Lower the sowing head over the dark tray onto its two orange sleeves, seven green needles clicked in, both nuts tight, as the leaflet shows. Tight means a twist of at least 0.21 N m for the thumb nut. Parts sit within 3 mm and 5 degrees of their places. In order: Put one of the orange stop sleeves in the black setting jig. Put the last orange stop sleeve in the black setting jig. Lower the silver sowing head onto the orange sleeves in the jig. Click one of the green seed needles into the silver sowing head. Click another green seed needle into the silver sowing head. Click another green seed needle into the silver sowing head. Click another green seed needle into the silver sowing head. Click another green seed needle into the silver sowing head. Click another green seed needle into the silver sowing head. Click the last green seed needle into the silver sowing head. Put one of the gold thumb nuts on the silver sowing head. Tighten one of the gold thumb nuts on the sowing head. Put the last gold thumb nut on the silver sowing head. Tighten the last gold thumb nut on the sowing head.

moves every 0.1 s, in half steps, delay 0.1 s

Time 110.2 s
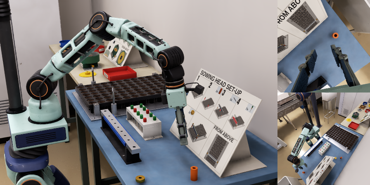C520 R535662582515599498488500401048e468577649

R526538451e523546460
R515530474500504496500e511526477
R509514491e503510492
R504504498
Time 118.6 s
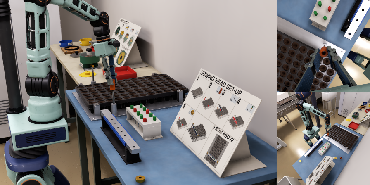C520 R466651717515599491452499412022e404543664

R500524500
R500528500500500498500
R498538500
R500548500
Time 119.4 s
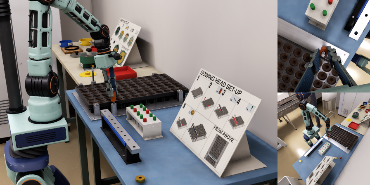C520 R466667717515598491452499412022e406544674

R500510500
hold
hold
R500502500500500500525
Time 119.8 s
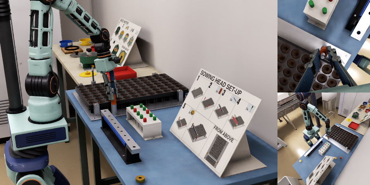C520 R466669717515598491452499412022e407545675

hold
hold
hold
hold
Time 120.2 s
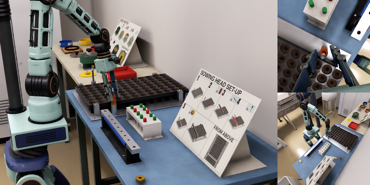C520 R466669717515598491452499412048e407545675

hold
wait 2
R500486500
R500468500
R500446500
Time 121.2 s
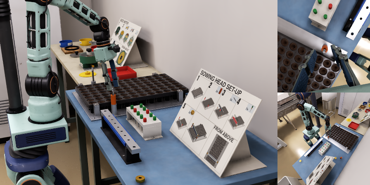C520 R467653717516598491452500412048e404543665

R575486497498492500500
R593502495498492498500
R601510496498490496500
R601514496500490496500
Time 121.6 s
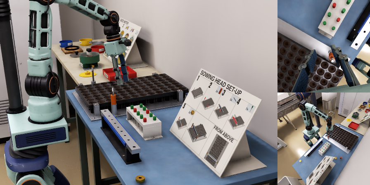C520 R484650717517598491457499410048e409545676

R601516494500490498500
R601520496498490496500
R603522496498490496500
R599520496500490496500
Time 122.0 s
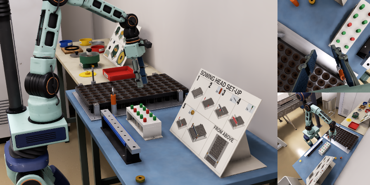C520 R506655716518598492464499407048e422551689

R603520496500490496500
R599520498500490496500
R601522498501490494500
R601522494501490494500
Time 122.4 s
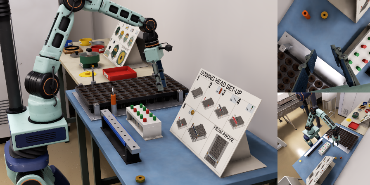C520 R529659715520598493472499404048e438560696

R599522496500490496500
R597524498500490496500
R599526498500490496500
R591530497500492496500
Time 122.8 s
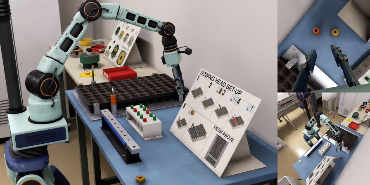C520 R550665714522597494479499402048e455573698

R579532497500492496500
R553528498500494496500
R528522499500496496500
R510510501
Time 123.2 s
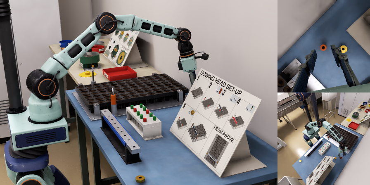C520 R565671713523597495484499401048e465583697

R502504502
hold
hold
R500510500
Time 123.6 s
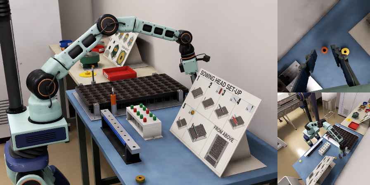C520 R566672713524597496484500401048e465583697

R500524498502500498500
R500542500
R500550500
R500546500
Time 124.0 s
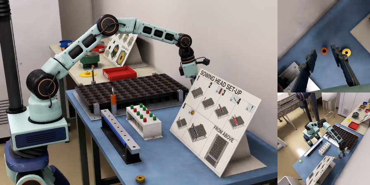C520 R566677713525597497484501401048e466584697

R500532500
R500516500
hold
hold
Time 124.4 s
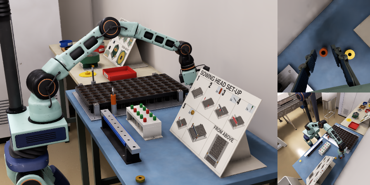C520 R566685713525597497484501401048e467587698

hold
R500498500500500500460
R500500500500500500460
R500500500500500500460
R500500500500500500460
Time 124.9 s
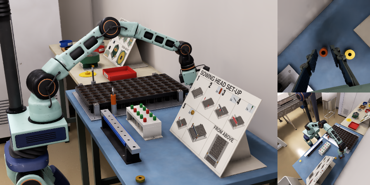C520 R566685713525597497484501401030e467587698

R500500500500500500470
hold
hold
hold
R500486500
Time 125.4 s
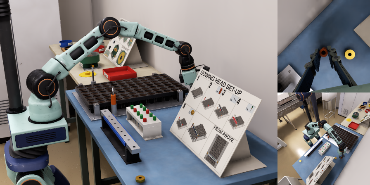C520 R566685713525597497484501401023e467587698

R498468502
R480454512500496500500
R461448525500490500500
R441448541500486500500
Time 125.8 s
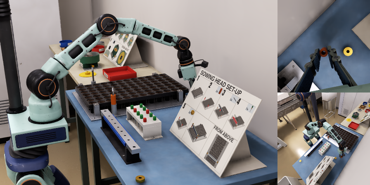C520 R563677715525597498487501401023e465583698

R427454552500486502500
R421462557498486502500
R416466558498484502500
R414468560500484502500
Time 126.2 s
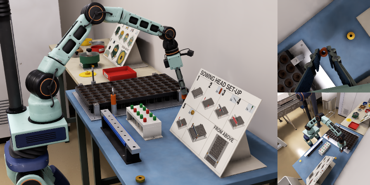C520 R547668726526597500498500400023e452571699

R416470558500484502500
R414472560500484502500
R416474560500486502500
R416474560500486502500
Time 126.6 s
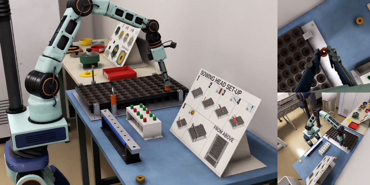C520 R528661739526597503510500401023e438562699

R414472560500484502500
R414472558500484502500
R416472558500484502500
R416472560500484500500
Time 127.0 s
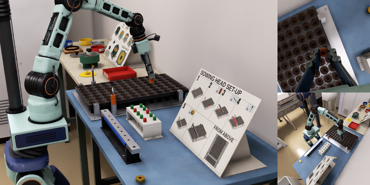C520 R507654754525597506524500403023e425555698

R416474558500484500500
R414472560500484502500
R414472560500486502500
R416472560500484500500
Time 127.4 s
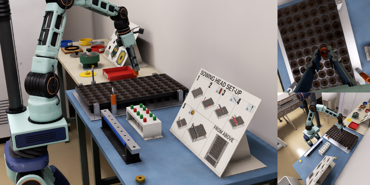C520 R488648767524597509535500406023e417552697

R416472560500484500500
R416474558500484502500
R416474558500484502500
R418472559500486500500
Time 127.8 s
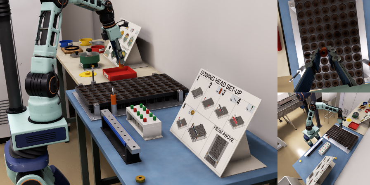C520 R469642781522597512546500411023e412552698

R416472558500486500500
R414474560500484500500
R416476560502484500500
R416478560502484502500
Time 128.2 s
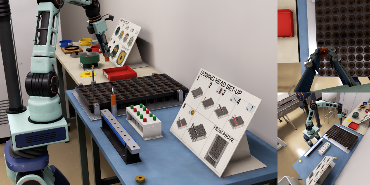C520 R453636792522597514555500417023e409553700

R419482557500484502500
R429494550500486500500
R443504541500490500500
R469516522502494500500
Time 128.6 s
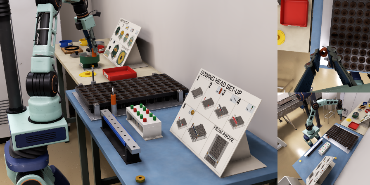C520 R435634805519597516564499423023e405556708

R491524509
R498518500
hold
hold
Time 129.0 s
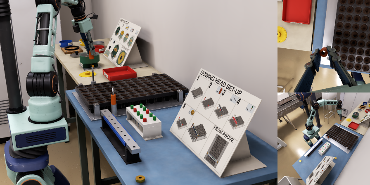C520 R433637806519597517565500424023e405556708

R500500500
R500502500
R500510500
R502522500
R502538500498500500500
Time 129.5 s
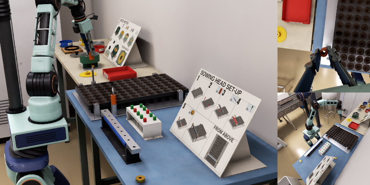C520 R434640806519597517565500424023e405557709

R500548502
R500542500
R500530500
R500522500
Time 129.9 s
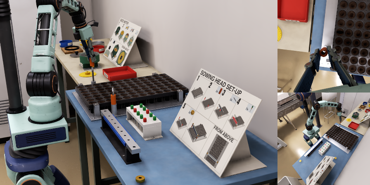C520 R434649806519597516565500424023e405558711

R500516500
R500508500e494502503
hold
hold
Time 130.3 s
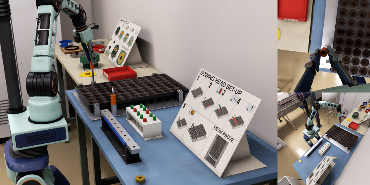C520 R434651806519597516565500424023e404558711

hold
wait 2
R500508500
R500518498
R498526498
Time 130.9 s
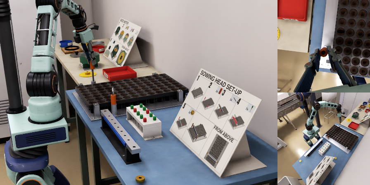C520 R434653806519597516565500424023e404559712

R500530500502500500500
R500540500
R500546500
R500548500
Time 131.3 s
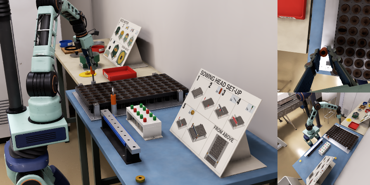C520 R434661806519597517565500424023e404560714

R500548500
R500536500
R500522500
R500510500
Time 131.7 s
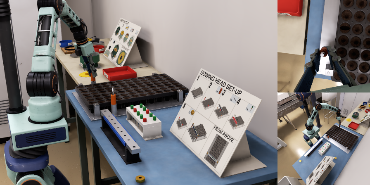C520 R434669806519597517565500424023e404562716

hold
hold
R500502500500500502525
hold
R500500500
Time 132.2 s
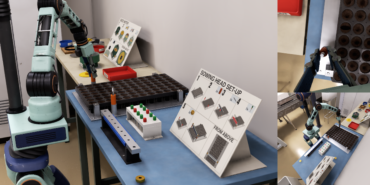C520 R434670806518597517565501424030e405562717

hold
hold
hold
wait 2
R500484500500500500522
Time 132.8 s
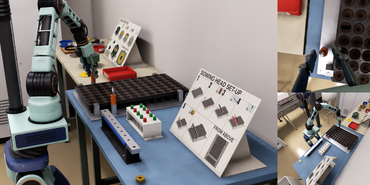C520 R434670806518597517565501424048e405562716

R500466500
R500442500
R500428496
R505428489498496500500
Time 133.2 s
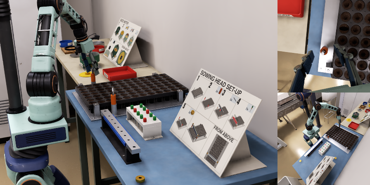C520 R434663806518597517565501424070e405560714

R513444475498492500500
R526464449498486502500
R540480422496482503500
R547492409496480503500
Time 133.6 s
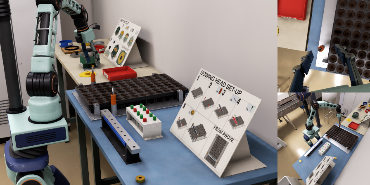C520 R438649797516597517571501430070e407553701

R548500407496478503500
R548506405496478503500
R548508403496478502500
R544508405494480501500
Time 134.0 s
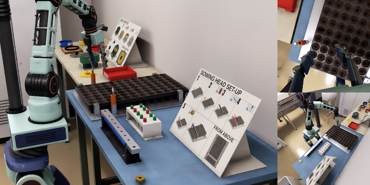C520 R448649777511598518582501442070e409547687

R544510401494480503500
R540510402494480503500
R536510400494478501500
R532508399494478501500
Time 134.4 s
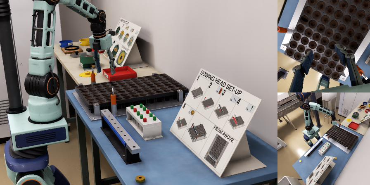C520 R458651755506598516590501456070e408545675

R531508397494478501500
R529508395494478501500
R525510394494478501500
R523510394494478501500
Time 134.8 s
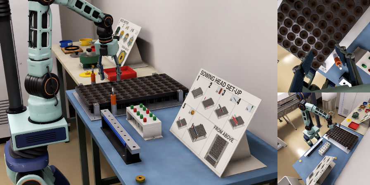C520 R463653735503599514595501470070e405544668

R521508394492480499500
R519508392492480499500
R517508393494478501500
R515508397494478501500
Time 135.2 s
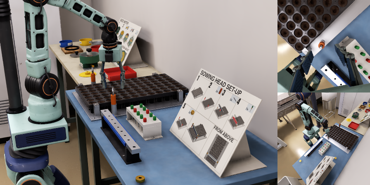C520 R468655711501599511599501486070e401543661

R513508395492478499500
R513506391492478499500
R511508391492478499500
R511508391492478499500
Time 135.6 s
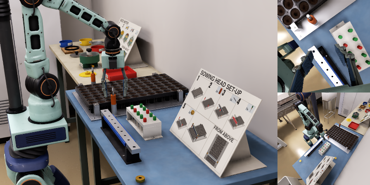C520 R471656688499600508600501503070e398543657

R509508392492480499500e498500486
R509510392494480499500
R511514395494478499500
R510518400492480497500
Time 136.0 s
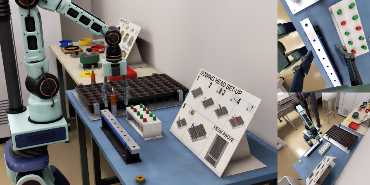C520 R473658661498600505598501521070e398543654

R509522410492482497500
R506522436494486499500
R506520466496490500500
R504512486
